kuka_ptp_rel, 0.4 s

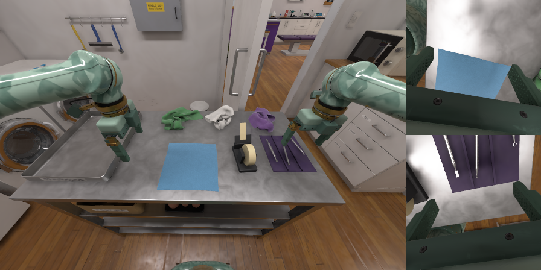R joints 96 63 -82 104 130 -117 79, 476 -341 131, -1 0 -100, 1 -100 0, 110. L joints 105 51 -89 113 135 -116 12, 450 223 158, -1 0 -100, 100 1 -1, 110. Torso joints 300. Base. Head 0 45. Camera 163 0 478, 71 0 -71, 0 -100 0

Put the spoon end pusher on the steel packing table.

R: PTP_REL {A1 -0.66, A2 -1.04, A3 0.06, A4 -1.08, A5 -0.85, A6 0.53, A7 -0.38}
L: PTP_REL {A1 -0.06, A2 0.01, A3 0.02, A4 -0.10, A5 -0.03, A6 0.01, A7 -0.12}
